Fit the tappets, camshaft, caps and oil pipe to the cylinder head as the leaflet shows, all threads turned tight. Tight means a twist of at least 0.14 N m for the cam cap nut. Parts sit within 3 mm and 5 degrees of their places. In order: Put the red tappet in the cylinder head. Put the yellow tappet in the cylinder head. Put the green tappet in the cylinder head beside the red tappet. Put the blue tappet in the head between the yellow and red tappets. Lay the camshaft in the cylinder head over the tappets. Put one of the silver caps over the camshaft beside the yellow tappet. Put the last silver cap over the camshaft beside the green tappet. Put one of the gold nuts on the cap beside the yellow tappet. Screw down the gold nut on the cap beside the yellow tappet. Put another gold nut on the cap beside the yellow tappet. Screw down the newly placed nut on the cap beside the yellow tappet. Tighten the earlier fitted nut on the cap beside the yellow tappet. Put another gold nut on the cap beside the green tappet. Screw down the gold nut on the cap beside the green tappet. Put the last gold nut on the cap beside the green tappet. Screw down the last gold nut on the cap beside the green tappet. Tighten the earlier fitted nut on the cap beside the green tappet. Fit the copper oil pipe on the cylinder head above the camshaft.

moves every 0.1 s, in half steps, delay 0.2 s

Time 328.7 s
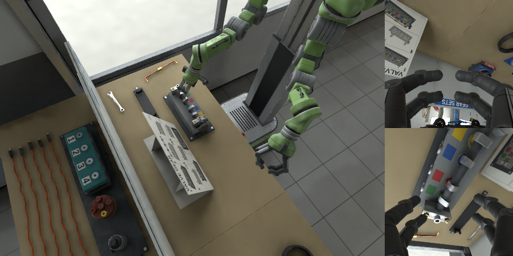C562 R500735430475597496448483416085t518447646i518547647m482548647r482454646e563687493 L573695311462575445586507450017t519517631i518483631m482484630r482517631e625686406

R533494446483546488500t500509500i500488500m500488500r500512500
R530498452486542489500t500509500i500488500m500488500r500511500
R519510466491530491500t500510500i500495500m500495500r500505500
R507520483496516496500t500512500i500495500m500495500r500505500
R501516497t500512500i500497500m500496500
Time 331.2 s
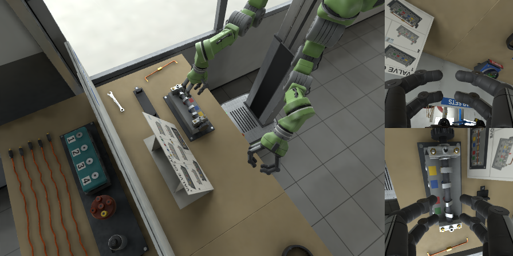C562 R506722420484598492412482456036t518474647i518526647m482526647r482474646e562674485 L563694312459574447583507445017t519517631i518483631m482484630r482517631e621686404

B516526427
B516526426
B515524429
R503498505 B513522436
R504498504498500501500 B511519446
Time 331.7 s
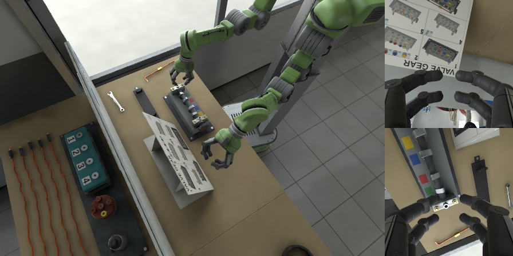C562 R488723440482598497403482481036t518474647i518526647m482526647r482474646e560674489 L513695321446575461566508425017t519517631i518483631m482484630r482517631e593686395

B508514460
R504498503 B504508476
hold
hold
hold
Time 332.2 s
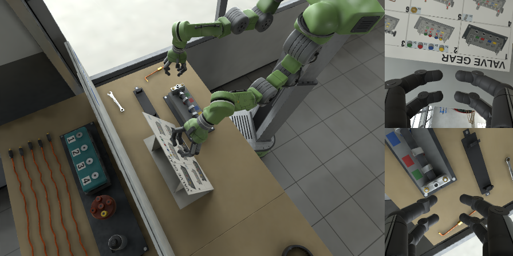C562 R482723452482598499402482494036t518474647i518526647m482526647r482474646e560674491 L492695331442575468556507417017t519517631i518483631m482484630r482517631e581686394

hold
hold
hold
hold
hold
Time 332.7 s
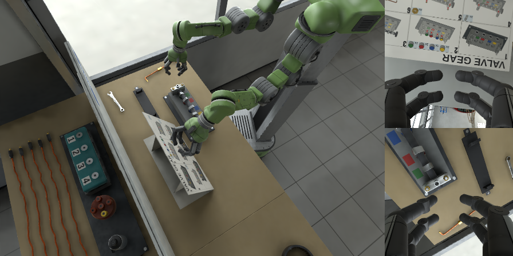C562 R483723452482598499402482494036t518474647i518526647m482526647r482474646e560674491 L493694331442575468556507417017t519517631i518483631m482484630r482517631e581686394

hold
R495508521495508503500i500499500m500499500e496516509 Le497498499
R482522540490518503500t500506499i500492498m500491498r500508498
R469538564484530504500t500502500i500498500m500497500r500502500
R460542578479536504500t500505499i500493498m500493498r500507498
